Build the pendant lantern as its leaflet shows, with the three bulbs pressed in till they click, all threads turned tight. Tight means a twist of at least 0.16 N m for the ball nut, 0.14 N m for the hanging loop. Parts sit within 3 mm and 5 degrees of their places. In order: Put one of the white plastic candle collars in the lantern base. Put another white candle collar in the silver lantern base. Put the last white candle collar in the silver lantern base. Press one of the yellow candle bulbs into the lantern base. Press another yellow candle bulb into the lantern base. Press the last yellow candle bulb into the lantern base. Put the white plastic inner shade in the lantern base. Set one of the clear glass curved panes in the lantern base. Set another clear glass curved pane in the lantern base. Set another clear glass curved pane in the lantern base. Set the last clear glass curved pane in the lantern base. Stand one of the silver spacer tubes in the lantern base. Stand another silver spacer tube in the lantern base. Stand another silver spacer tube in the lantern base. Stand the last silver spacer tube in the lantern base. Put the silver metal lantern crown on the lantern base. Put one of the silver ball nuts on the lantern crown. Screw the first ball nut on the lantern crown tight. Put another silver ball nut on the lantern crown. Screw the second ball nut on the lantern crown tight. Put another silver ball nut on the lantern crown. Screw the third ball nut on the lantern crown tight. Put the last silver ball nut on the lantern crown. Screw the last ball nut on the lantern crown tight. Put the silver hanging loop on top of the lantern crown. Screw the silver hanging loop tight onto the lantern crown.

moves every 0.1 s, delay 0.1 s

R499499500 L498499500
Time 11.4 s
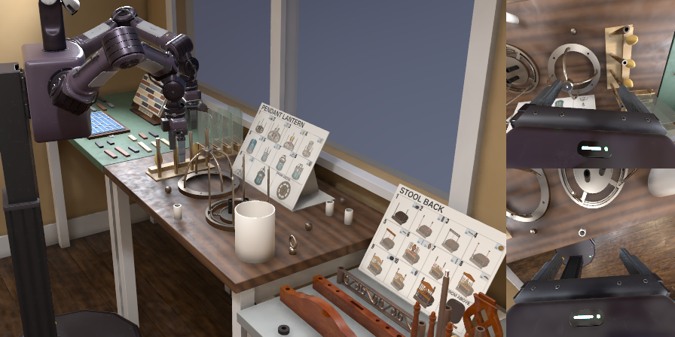C523 R442690731500600500534500406110e416590667 L444692817500600500466500594110e384605857

R499497500 L498497500
R498492500e502492503 L499492500e502493499
R498484501e503484503 L499485501e502485499
R498478501e502479503 L498478501e502480499
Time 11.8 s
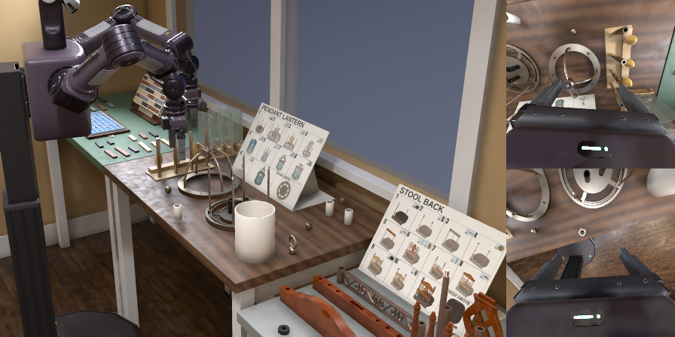C523 R442687731500600500534500406110e416588667 L444689817500600500466500594110e384604857

R498474500e500477502 L498474500e501478498
R499473500e499477502 L498473500e501478498
R499477500e501479502 L498477500e501480498
R499480500e503480503 L499481500e502481499
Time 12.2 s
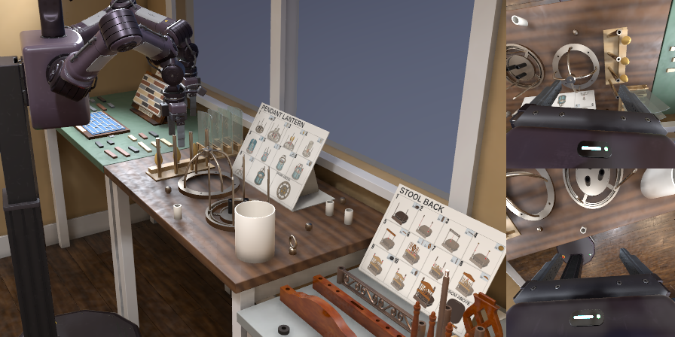C523 R442675731500600500534500406110e415576667 L444677817500600500466500594110e383591857

R499480501e503479503 L499480501e502481499
R498480501e502479503 L499480501e502481499
R498479500e502480502 L498479500e501480498
R498479500e502480502 L498480500e502481498
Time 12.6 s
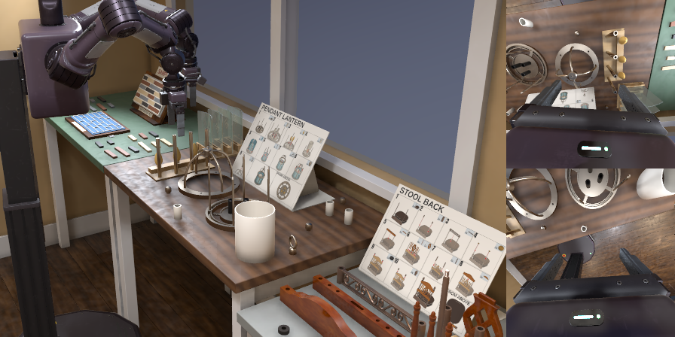C523 R442666731500600500534500406110e415567667 L444668817500600500466500594110e383582857

R498482500e503480503 L498482500e502482499
R498488500e505483504 L498487501e503485499
hold
R499498501
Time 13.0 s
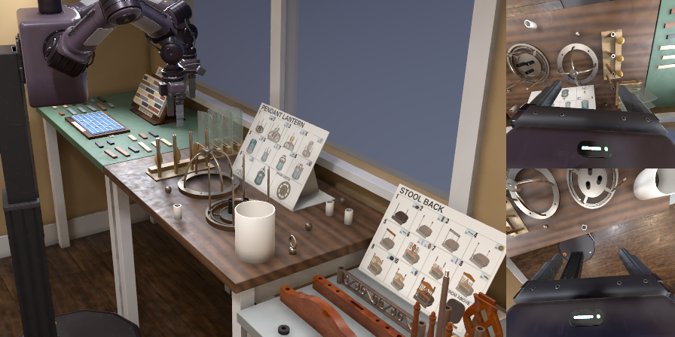C523 R441661731500600500534500406110e416560667 L444663817500600500466500594110e384576857

L499500500
R499498500
hold
hold
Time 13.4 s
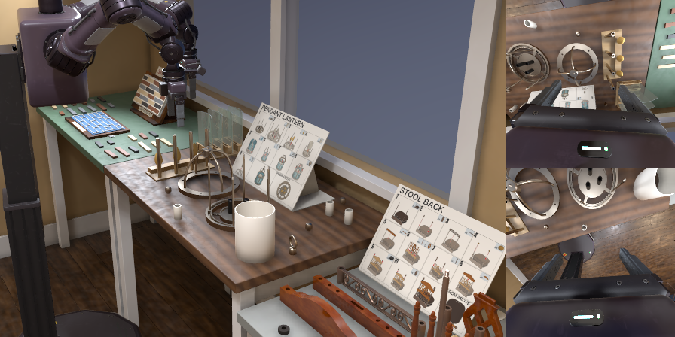C523 R442661731500600500534500406110e416561667 L444663817500600500466500594110e384576857

hold
R500498499500501499500
R503497496500502499500
R505496493501503499500
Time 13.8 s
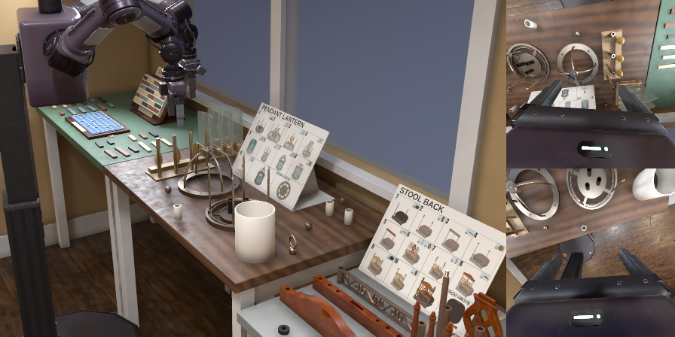C523 R442661730501600500533500406110e416561667 L444663817500600500466500594110e384576857

R506495491501504499500e495499496
R507495489501505499500e493497496
R508494487501506498500e492499493
R509493485501506498500e491501491
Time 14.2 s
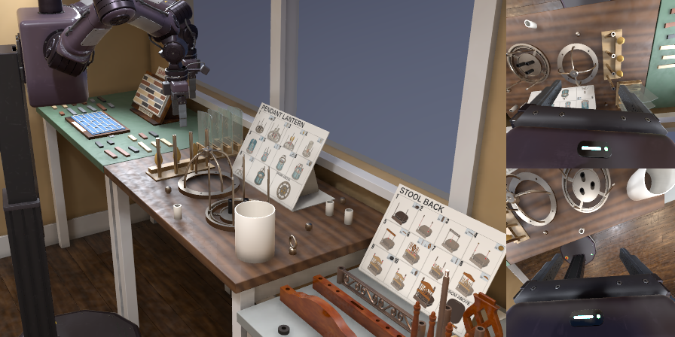C523 R446659726502600502527501404110e413561663 L444663817500600500466500594110e384576857

R510493484502507498500e490501490
R511493482503508498500e489502488
R511493480503508499500e488504487
R509494480503509499500e488506487
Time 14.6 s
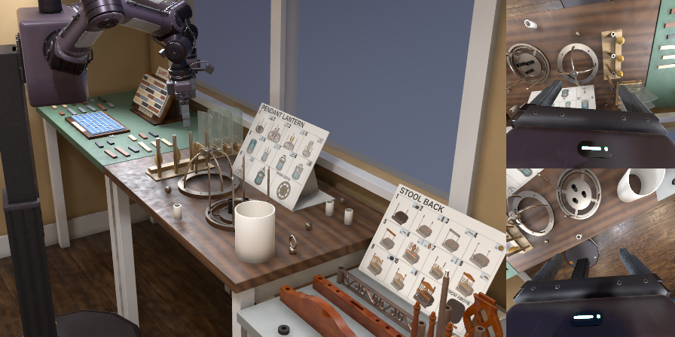C523 R452656717505600506514505401110e405563655 L444663817500600500466500594110e384576857

R508495480504509499500e487507486
R508495480505509499500e487509485
R506497481506509499500e487512485
R505499482506509500500e488514485
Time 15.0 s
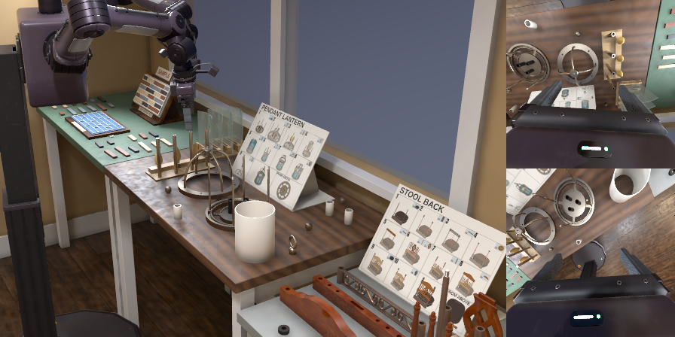C523 R455654709507599512502512401110e400566649 L444663817500600500466500594110e384576857

R503501484507508501500e489516486
R502504487508508501500
R501506490508507501500
R500508494508505502500e495523489
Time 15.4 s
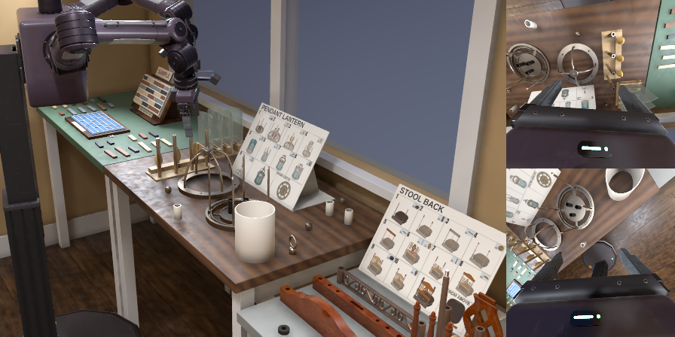C523 R458656702508597523490524403110e394575642 L444663817500600500466500594110e384576857

R499509498509504503500e498526490 L498499501
R498511503510503503500e499528491
R498512508509502503500e504530494
R497512513509500503500e507532496
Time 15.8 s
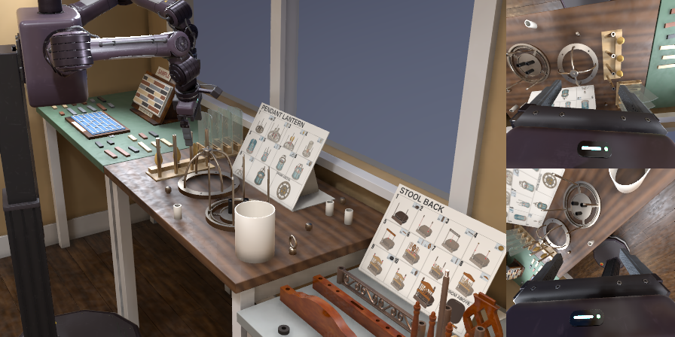C523 R458661702506593537483537409110e391585637 L444663817500600500466500594110e384576857

R497512518509498503500e510532498
R497512522508496504500e516530501
R496512525507495504500e519527505
R496511527506494503500
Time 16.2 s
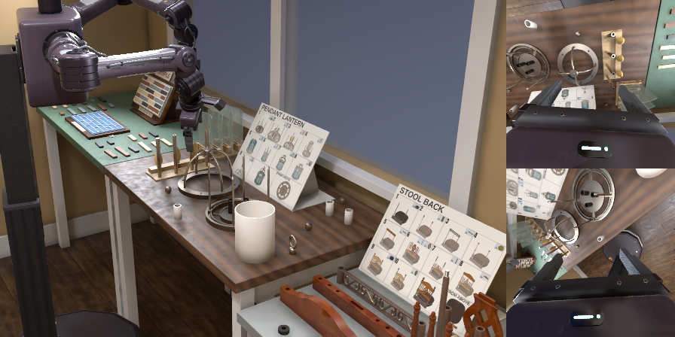C523 R458666710498587548484548414110e395597636 L444663817500600500466500594110e384576857

R496508529505493502500e520526509
R496507529504492502500e523521511
R497505529503491501500e525511514 Le502502498
R497504529502490500500e527505515
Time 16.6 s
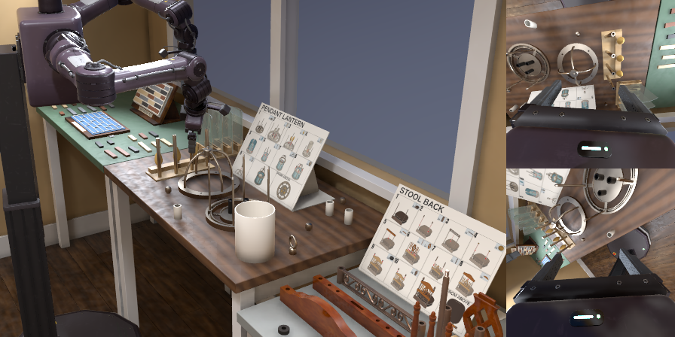C523 R457671723489583554491554416110e403607640 L444663817500600500466500594110e384576857

R497503527500489500500e527503518
R497503523498489500500e527502520
R498501519497490499500e526497519
R499501516496490497500e523490518
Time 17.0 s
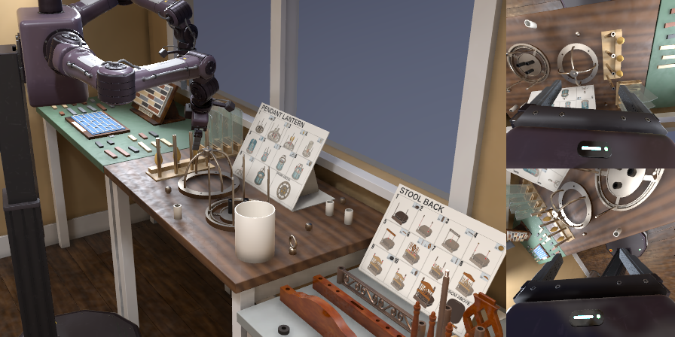C523 R456673735480584550507552415110e416608648 L444663817500600500466500594110e384576857

R501500512494491496500e523487518
R504499507493492496500e520484519
R506499503493493496500e517483518
R508497499492494496500e515480517
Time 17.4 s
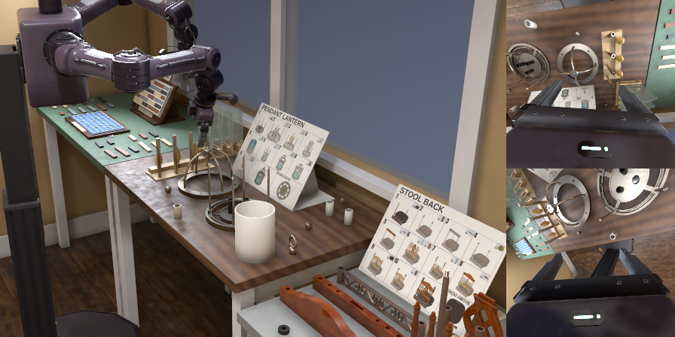C523 R459673738479590539521543412110e424601656 L444663817500600500466500594110e383576857

R510497495491494495500e513479517
R512496492491495495500e511479517
R513494489491497495500e508479515
R514493487492498494500e505479513
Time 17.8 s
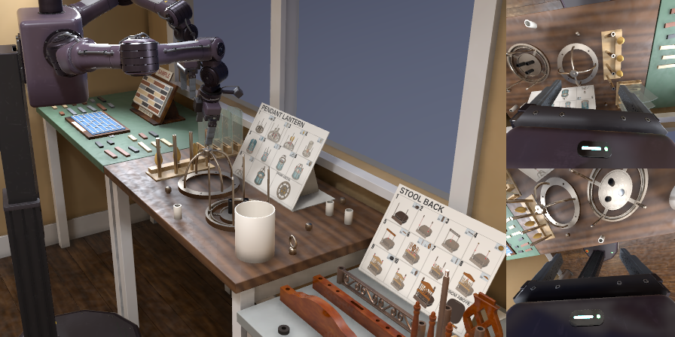C523 R465671734483595525530529409110e428591662 L444663817500600500466500594110e384576857

R514492486492498494500e504480512
R514491485492499494500e503479513
R513490485492499495500e502481512
R512490485493499495500e502485511
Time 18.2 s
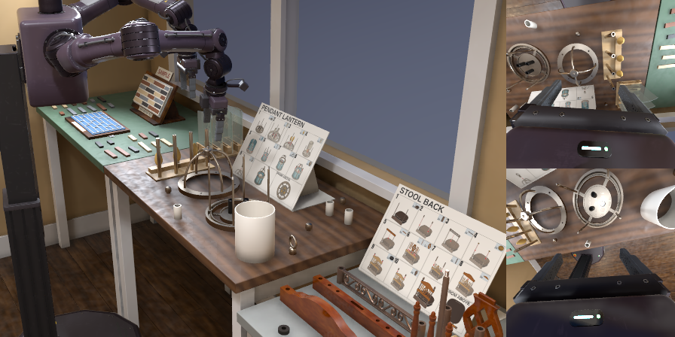C523 R471668728490598514534517407110e428585664 L444663817500600500466500594110e384576857

R511490486493500495500e501485510
R510490486494501496500e500485509
R508490488495501497500e500488508
R507491490496500497500e500490507
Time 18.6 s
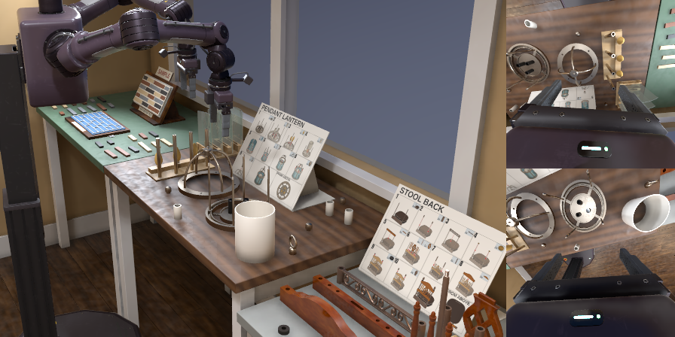C523 R476664722496600505534506406110e427578667 L444663817500600500466500594110e384576857

R505493492497500497500e500492506
R503494494497500498500e501494506
R501496496e502496506
hold
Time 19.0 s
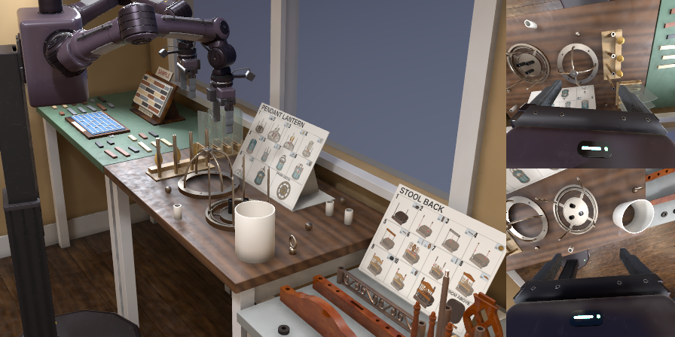C523 R479661718499600500535500406110e426574668 L444663817500600500466500594110e384576857

hold
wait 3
R497498501
R496498501
R497498501500501499500
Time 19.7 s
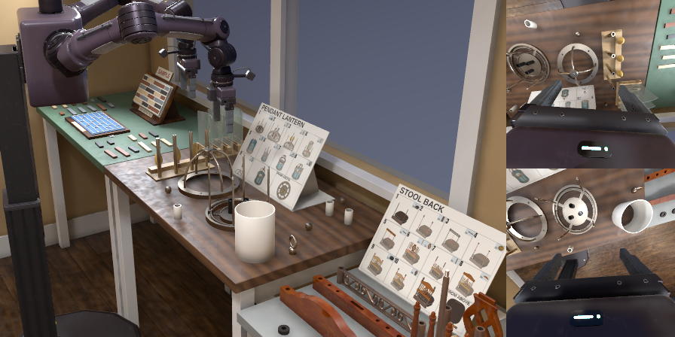C523 R479661718499600500535500406110e426574668 L444663817500600500466500594110e384576857

hold
R498499501500500500500
R498500501500500500460
R493509503500499500460
R485522507500498500460
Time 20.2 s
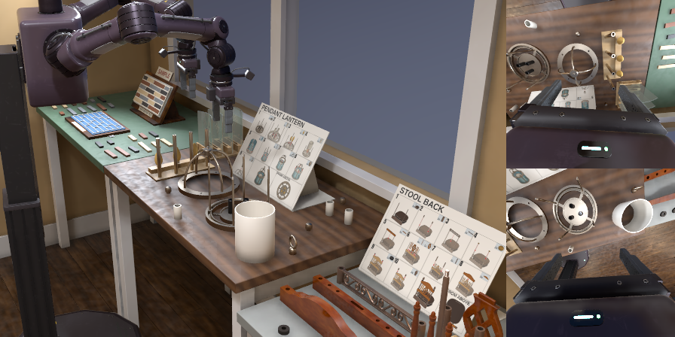C523 R479661718500600500534500406110e426574668 L444663817500600500466500594110e384576857

R478533510500497500500
R474539513500497500460
R472542514500497500463e510522503
R472543514500497500500e511528502
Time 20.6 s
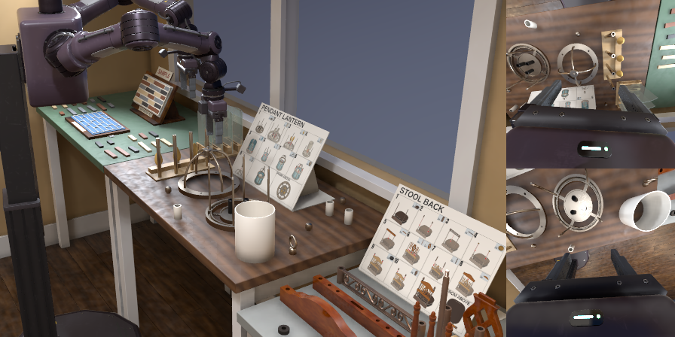C523 R471675722500600500538500407068e428579667 L444663817500600500466500594110e384576857

R473543514500497499500e511529504
R473542514500497499500e510528505
R472542513500497500500e510532508
R473543514501497500500e509530509
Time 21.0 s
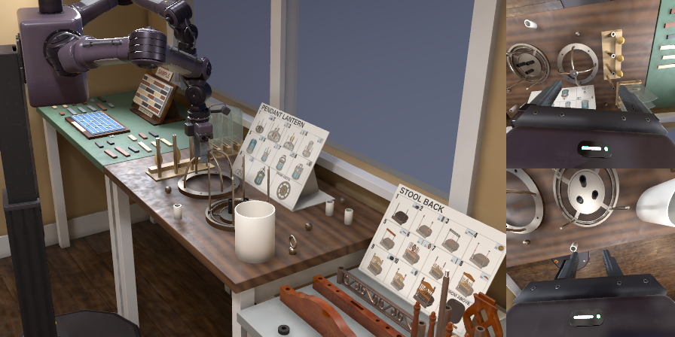C523 R459695728500600499542499409046e432592668 L444663817500600500466500594110e384576857

R473543514501496500500
R473542513500496500500
R474542513500497500500e507532517
R476543512500497500500e505534517
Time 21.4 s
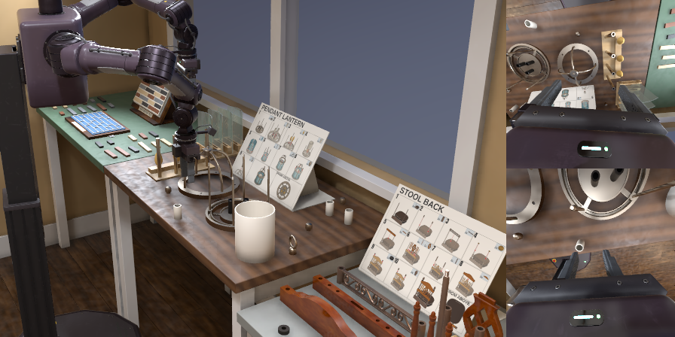C523 R447714734500600500547500412046e436604674 L444663817500600500466500594110e383576857

R481537509e504525516
R487527506e503517514
R492515503501499499500e502508509
Re501503504
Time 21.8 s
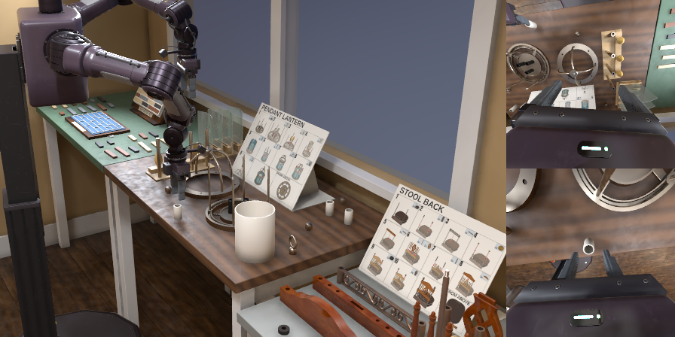C523 R439731739499600499549500413046e438615680 L444663817500600500466500594110e384576857

R499499500500500500500
hold
hold
hold
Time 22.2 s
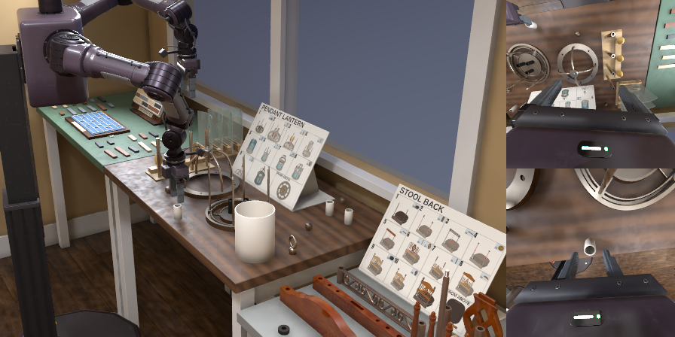C523 R439732739500600500550500413046e438616681 L444663817500600500466500594110e383576857

hold
hold
R500499500
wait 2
R499510500
R498521500
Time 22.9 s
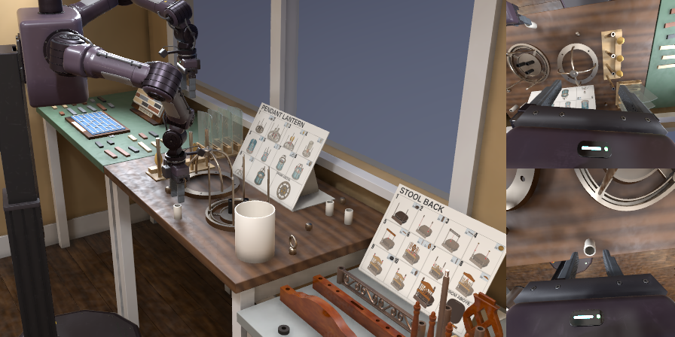C523 R439733739500600500550500413046e438617681 L444663817500600500466500594110e384576857

R498524500
R499520501
R499511500
hold
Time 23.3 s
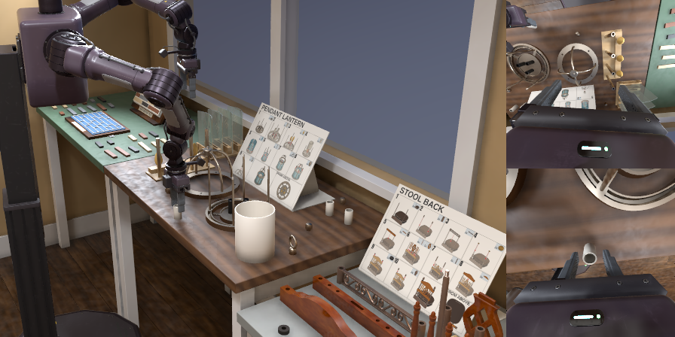C523 R439742739500600500550500413046e438622684 L444663817500600500466500594110e384576857

hold
R498499500500500499460
R499499501500500499460
R499500500500500500460
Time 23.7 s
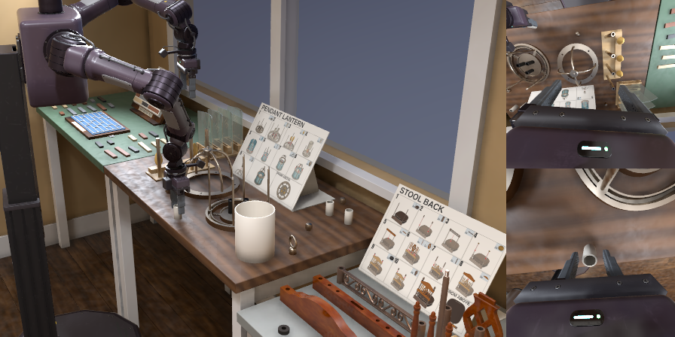C523 R439743739500600500550500413046e438622684 L444663817500600500466500594110e383576857

hold
R499499500
R499499500500500500469
hold
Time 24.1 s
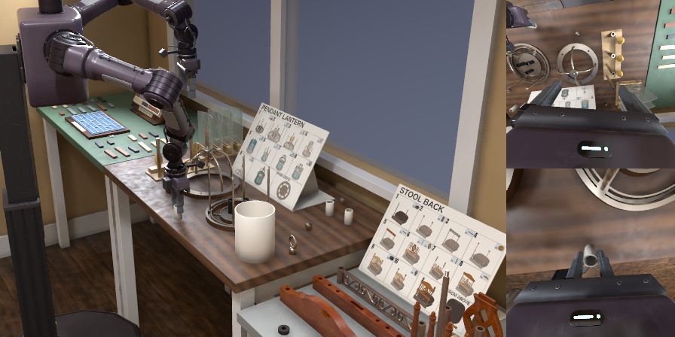C523 R439743739500600500550500413026e438622684 L444663817500600500466500594110e384576857

hold
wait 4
R503485498
R508471494e501481490
R516464490
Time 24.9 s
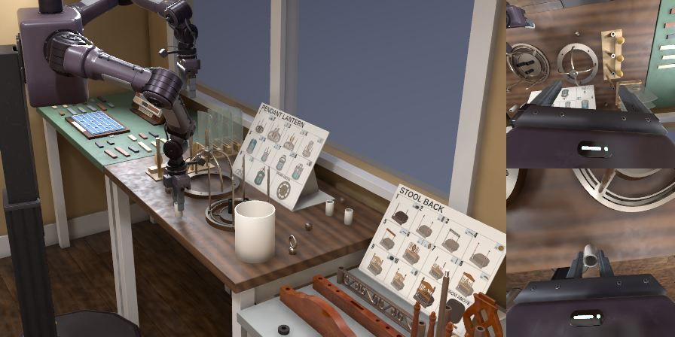C523 R441737738500600500550500413026e438618681 L444663817500600500466500594110e384576857

R523463487
R528463488
R530464489
R532464493e500480497
